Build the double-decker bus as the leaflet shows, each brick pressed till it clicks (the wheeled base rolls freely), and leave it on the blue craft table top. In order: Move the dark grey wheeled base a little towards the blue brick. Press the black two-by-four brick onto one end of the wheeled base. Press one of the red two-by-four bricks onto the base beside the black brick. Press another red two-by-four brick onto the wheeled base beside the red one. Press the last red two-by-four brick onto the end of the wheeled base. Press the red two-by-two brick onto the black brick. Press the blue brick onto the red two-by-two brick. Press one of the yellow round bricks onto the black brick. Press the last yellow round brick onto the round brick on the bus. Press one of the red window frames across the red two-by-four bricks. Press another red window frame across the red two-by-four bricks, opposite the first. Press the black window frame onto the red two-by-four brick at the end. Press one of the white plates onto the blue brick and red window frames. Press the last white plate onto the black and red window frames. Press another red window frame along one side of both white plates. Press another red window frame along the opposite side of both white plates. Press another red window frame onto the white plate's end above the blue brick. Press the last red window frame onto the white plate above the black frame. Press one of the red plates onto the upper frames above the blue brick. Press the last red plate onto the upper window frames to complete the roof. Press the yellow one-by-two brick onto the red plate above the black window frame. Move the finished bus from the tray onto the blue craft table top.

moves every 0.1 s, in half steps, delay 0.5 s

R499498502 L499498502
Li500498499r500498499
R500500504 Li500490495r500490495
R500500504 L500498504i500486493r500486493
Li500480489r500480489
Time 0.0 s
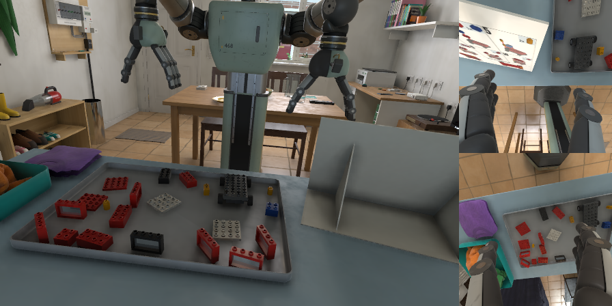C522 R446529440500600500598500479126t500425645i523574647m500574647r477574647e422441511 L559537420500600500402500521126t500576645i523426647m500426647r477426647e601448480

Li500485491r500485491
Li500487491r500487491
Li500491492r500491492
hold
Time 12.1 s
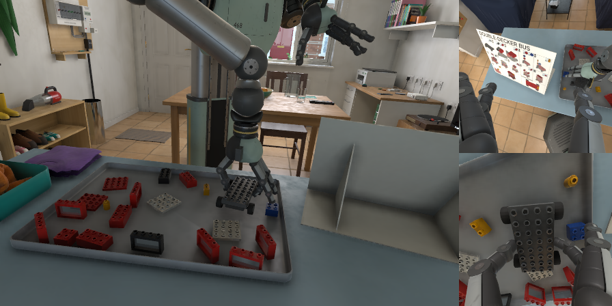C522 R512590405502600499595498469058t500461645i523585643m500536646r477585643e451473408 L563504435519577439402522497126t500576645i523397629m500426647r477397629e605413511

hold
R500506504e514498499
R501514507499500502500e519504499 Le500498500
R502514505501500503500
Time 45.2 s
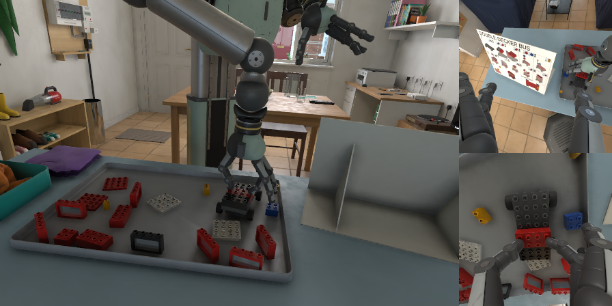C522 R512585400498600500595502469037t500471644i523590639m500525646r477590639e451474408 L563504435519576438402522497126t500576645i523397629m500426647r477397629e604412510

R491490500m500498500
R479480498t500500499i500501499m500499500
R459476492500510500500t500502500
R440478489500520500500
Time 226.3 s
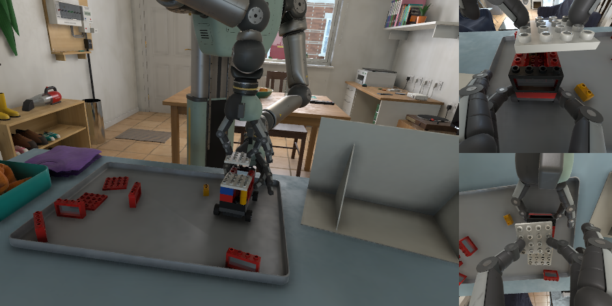C522 R512568412499600501597501477035t500474645i523581644m500526647r477578645e446465409 L514591416480543412404507526058t500539645i523423645m500464647r477422645e576550540

hold
hold
hold
hold
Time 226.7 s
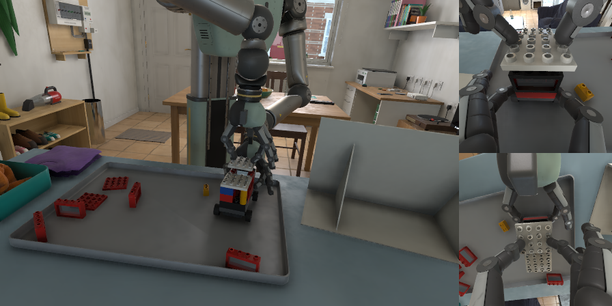C522 R513570413500600501597500475035t500474645i523581644m500526647r477578645e447466409 L514591416480543412404507526058t500539645i523423645m500464647r477422645e576550540

hold
hold
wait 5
R502498501
R502504496
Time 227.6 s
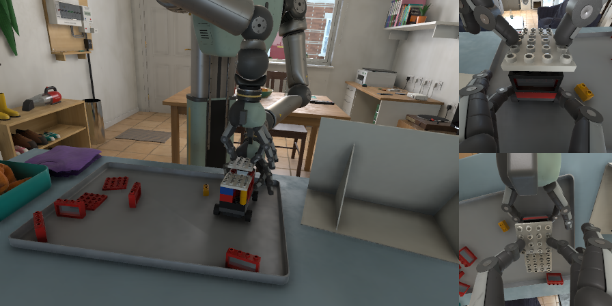C522 R512570413500600501597500475035t500474645i523581644m500526647r477578645e446467409 L514591416480543412404507526058t500539645i523423645m500464647r477422645e576550540

R502508492
R501510494
R499506497
R498504499
R500502500
R500502500
R501502503
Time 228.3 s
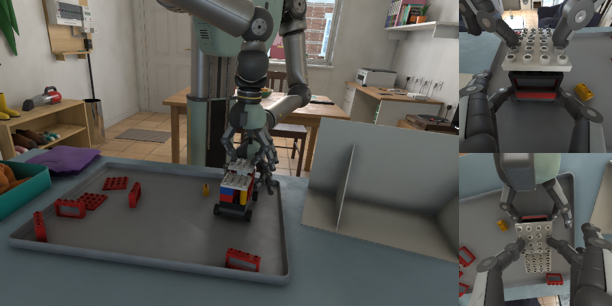C522 R513571411500600501597500474035t500474645i523581644m500526647r477578645e447467408 L514591416480543412404507526058t500539645i523423645m500464647r477422645e576550540

hold
R501500507
R498500504
R497500501
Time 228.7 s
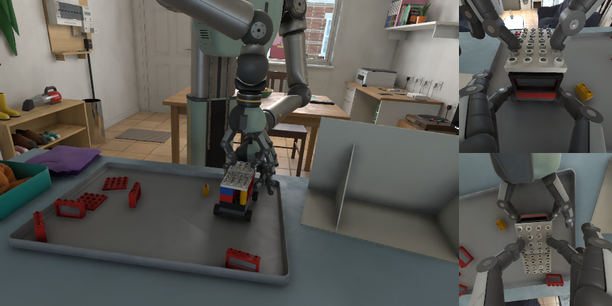C522 R513572410500600501597500475035t500474645i523581644m500526647r477578645e447468408 L514591416480543412404507526058t500539645i523423645m500464647r477422645e576550540

R498500499
R501500498
R503500499
R505500503
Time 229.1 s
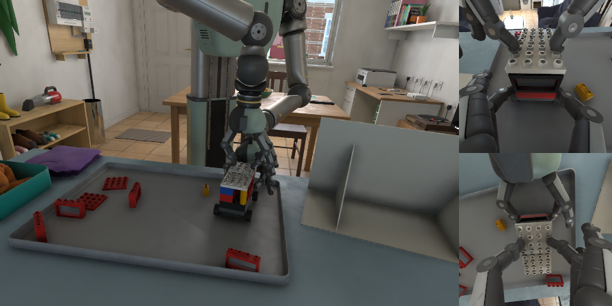C522 R513573411500600500597500475035t500474645i523581644m500526647r477578645e447468409 L514591416480543412404507526058t500539645i523423645m500464647r477422645e576550540

R504500505
R502500505
R500502504
R499506502
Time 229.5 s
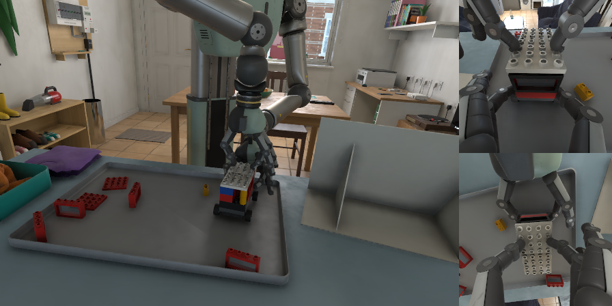C522 R512573410500600501597500475035t500474645i523581644m500526647r477578645e447468408 L514591416480543412404507526058t500539645i523423645m500464647r477422645e576550540

R499514502
R499522502
R499526502
R499530502
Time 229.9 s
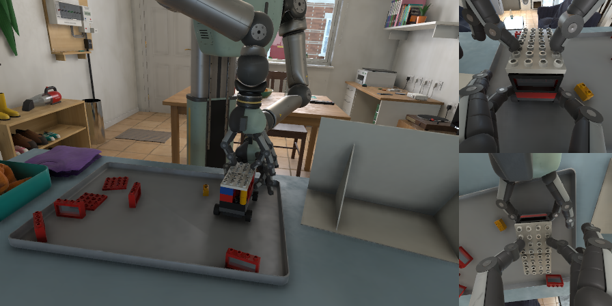C522 R513573410500600501597500475035t500473645i523581644m500526647r477578645e447468408 L514591416480543412404507526058t500539645i523423645m500464647r477422645e576550540

R499532502e507510499
R497534501
hold
R495532502
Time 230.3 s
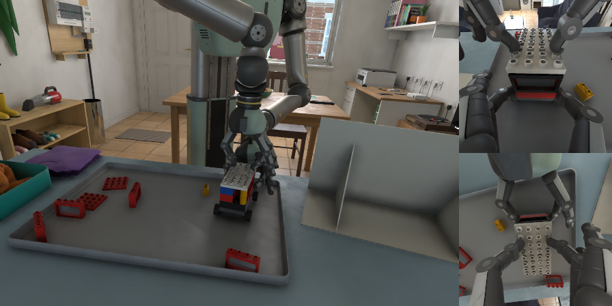C522 R513574410500600500597500475035t500473645i523581644m500525647r477578645e447469408 L514591416480543412404508526058t500539645i523423645m500464647r477422645e576550540

R495522502
R495510502
R495504502
R496500503
